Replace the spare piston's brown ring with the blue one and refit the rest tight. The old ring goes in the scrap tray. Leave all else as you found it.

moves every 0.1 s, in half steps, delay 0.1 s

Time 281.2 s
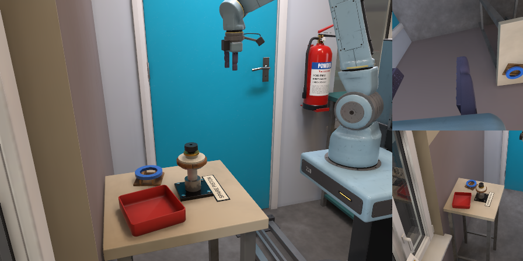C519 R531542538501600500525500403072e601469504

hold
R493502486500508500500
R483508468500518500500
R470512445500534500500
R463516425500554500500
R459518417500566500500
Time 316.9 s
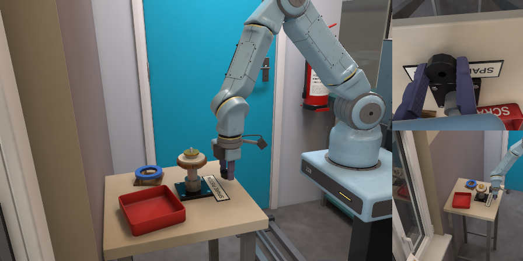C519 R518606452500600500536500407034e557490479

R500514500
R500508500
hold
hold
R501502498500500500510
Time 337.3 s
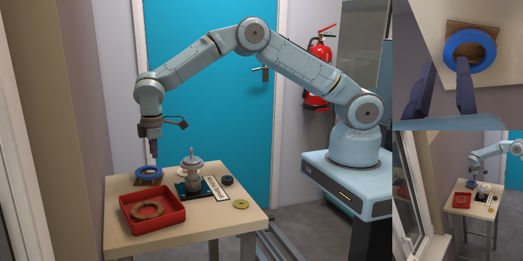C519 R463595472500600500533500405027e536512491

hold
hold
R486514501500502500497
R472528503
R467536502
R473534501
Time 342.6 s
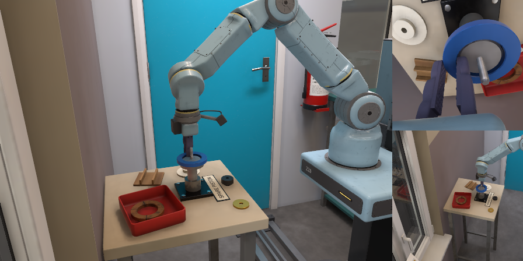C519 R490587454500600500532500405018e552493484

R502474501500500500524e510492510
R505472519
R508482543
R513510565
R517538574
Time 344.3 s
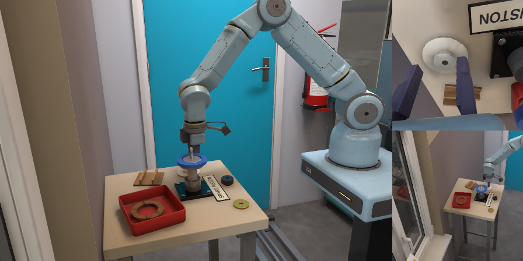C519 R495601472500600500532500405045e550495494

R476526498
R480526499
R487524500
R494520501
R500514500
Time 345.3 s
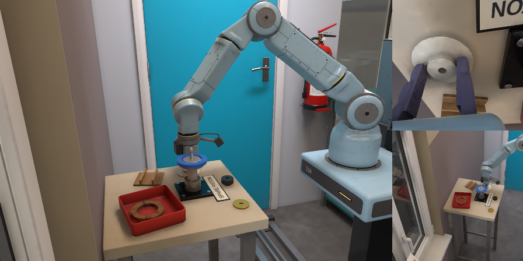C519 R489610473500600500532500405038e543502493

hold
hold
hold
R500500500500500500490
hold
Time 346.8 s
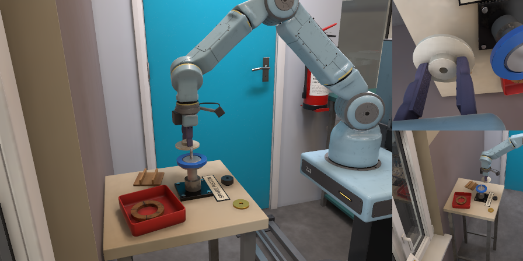C519 R490583467500600500532500405033e554491491

R510436428
R511458424
R512480422
R507504438
R505520460
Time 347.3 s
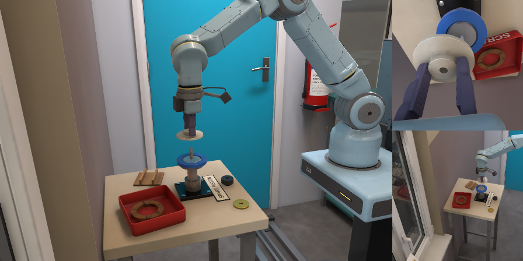C519 R493571448500600501532500405033e559488483

R501518480
hold
R500500500
hold
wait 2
R503508500
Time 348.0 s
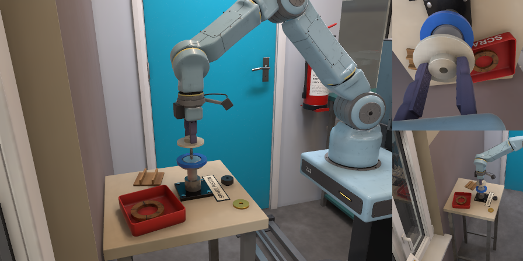C519 R493574444500600500532500405033e557489480

R503516500
R501520498
R500518500
R500520500
R500522500
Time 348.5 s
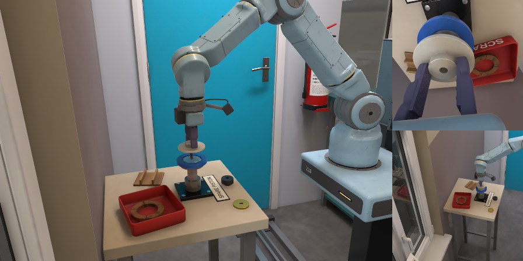C519 R493578444500600500532500405033e556490480

R500526500
R500526500
R500522500
R500516500
hold
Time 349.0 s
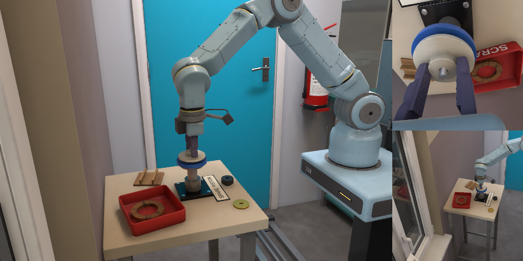C519 R493584444500600500532500405033e553492479

R500502500
hold
hold
R501500498499500502510
R501498496499500502508
R500488497
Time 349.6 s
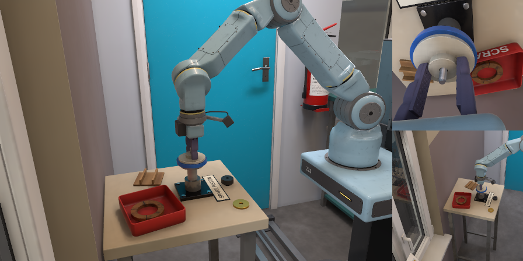C519 R493585444500600500532500405035e553493479

R503476497500500500510
R519472490
R538478479
R559496466
R577512457
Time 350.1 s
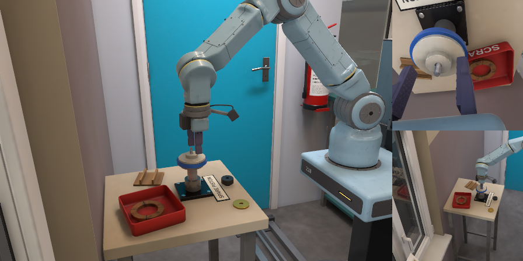C519 R498580441499600500532500405053e558489479

R583526452
R581536455
R574548457
R570556459
R559564466e489514470
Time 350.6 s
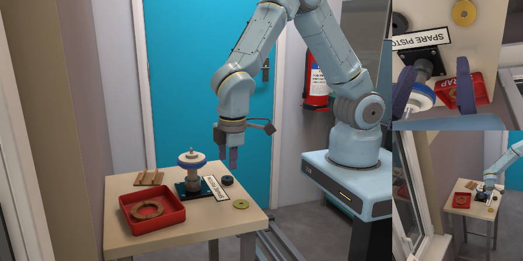C519 R519588429499600500532500405053e565485472

R544564474e482522472
R527560486e480524473
R515548491e483520476
R505526497e489512485
R501510498e495504496
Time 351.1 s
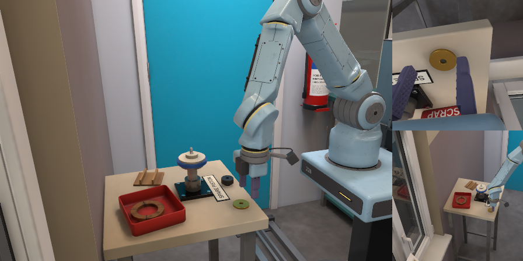C519 R529604423499600500532500405053e561490464

Re498502499
R499500502
hold
hold
R487506500500498500497
R477512499
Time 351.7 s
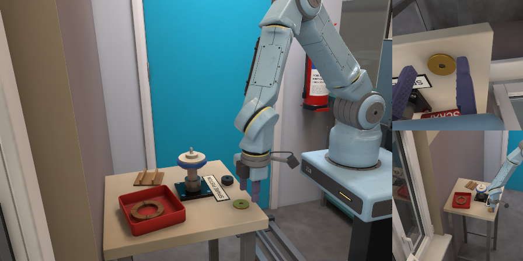C519 R529605423499600500532500405053e560491463

R474518500500500497500
R480520499
R487522500500500500500
R496518499500500503496
R499510502
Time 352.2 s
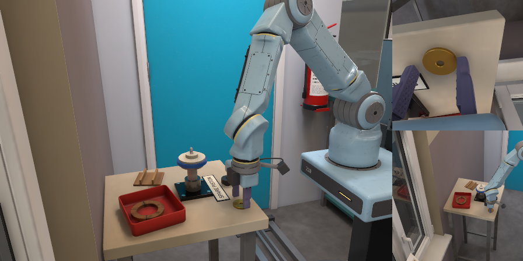C519 R524610423500600500533500405050e555495462

R500504503500500500500
hold
R499500502
hold
R500500500500500500487
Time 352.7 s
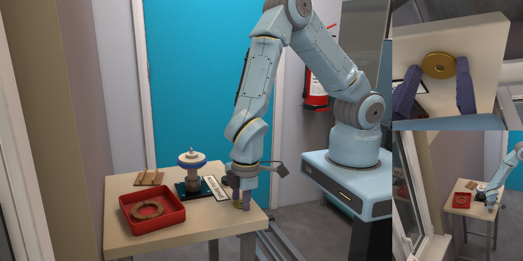C519 R524611423500600500533500405046e555496462

R500500500
hold
R499500502
hold
hold
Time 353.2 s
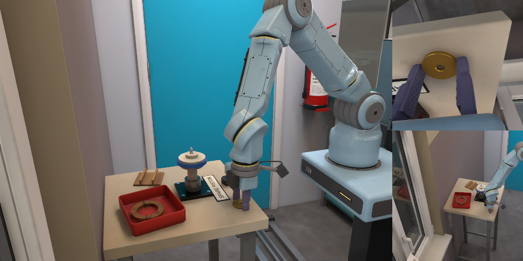C519 R524611423500600500533500405041e554496462

hold
hold
R500490500
R499478502
R489460507
R479444513
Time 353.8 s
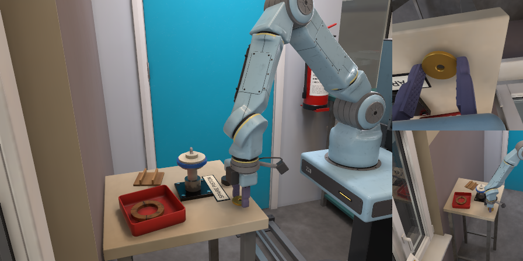C519 R523608424500600500533500405041e555495463

R465428523
R455422530
R446422534
R444424537
R441424537
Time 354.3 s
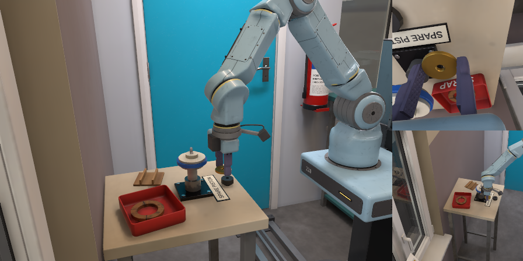C519 R512588431500600500533500405041e560488472

R440428538
R443436538
R448448535
R456468528
R465488520
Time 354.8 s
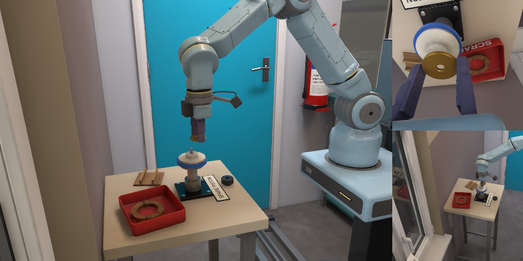C519 R497571441500600500533500405041e560487479

R481496510
hold
R500500500
hold
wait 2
R503518500
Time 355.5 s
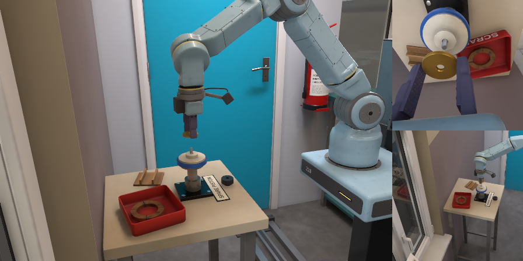C519 R493570443500600500533500405041e558488480

R504534498
R501536498
R500530500
R502524501
R500518500
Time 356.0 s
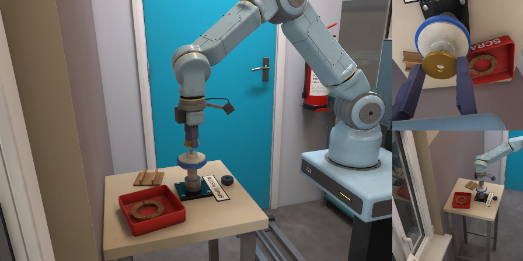C519 R494577443500600500533500405041e556490480

R500516500
R500518500
R500516500
R500512500
hold
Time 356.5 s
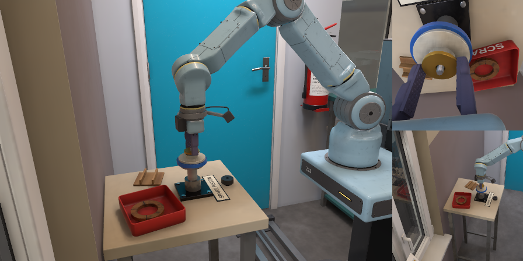C519 R494582443500600500533500405041e554492479

hold
hold
R501500498500500500510
R503498497500500500508
R501488498
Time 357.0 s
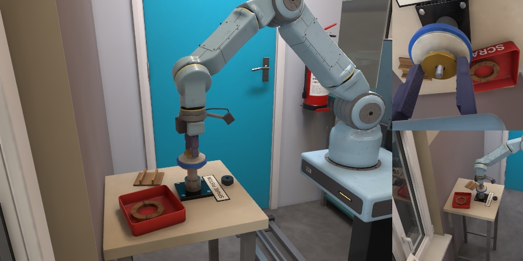C519 R494583443500600500533500405047e554492479

R503478500
R518478507
R537486512
R560506518
R575528523e536472519
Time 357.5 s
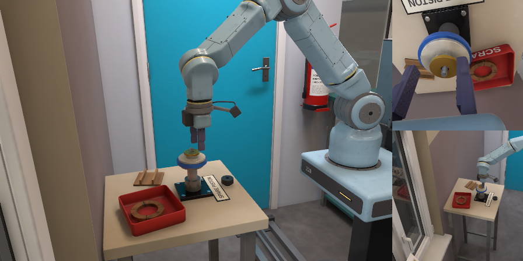C519 R499579444500600500533500405049e559488480

R581546525
R576554524500500500497
R566560521
R553560518
R535556511
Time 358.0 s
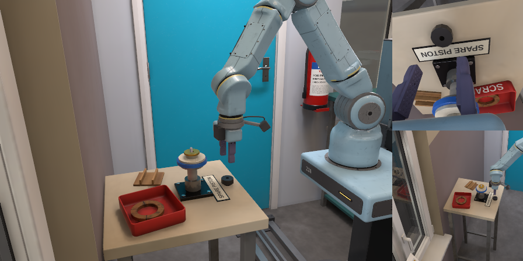C519 R519593451500600500533500405046e565483483

R519544505
R507526504
R502510501
hold
hold
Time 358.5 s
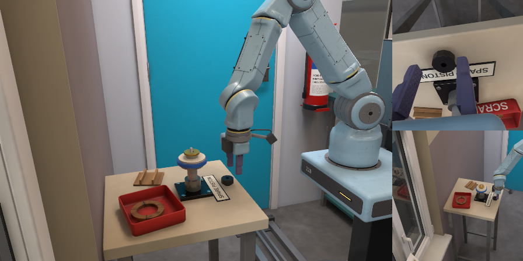C519 R523601452500600500533500405046e562485481

R488506498500500500497
R478514498
R477522499
R482524500
R487526500
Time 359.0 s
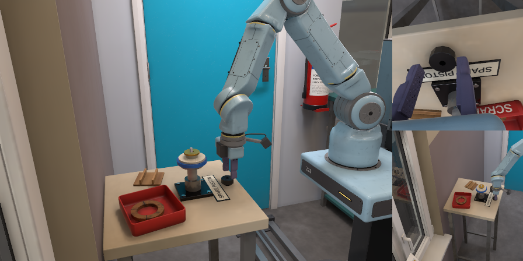C519 R519604452500600500533500405043e559488481

R496530499
R500526500
R502518501500500500497
R500508503
R499502504
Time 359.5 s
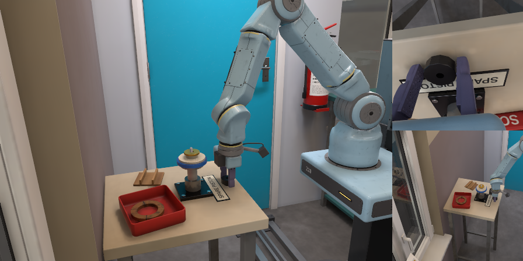C519 R518611452500600500533500405040e554492479

hold
hold
R500500500500500500487
hold
hold
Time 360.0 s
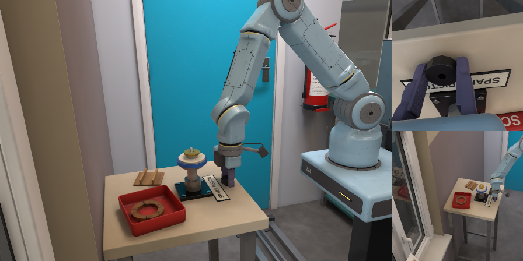C519 R518611452500600500533500405035e554492479

hold
hold
R500500500500500500490
hold
hold
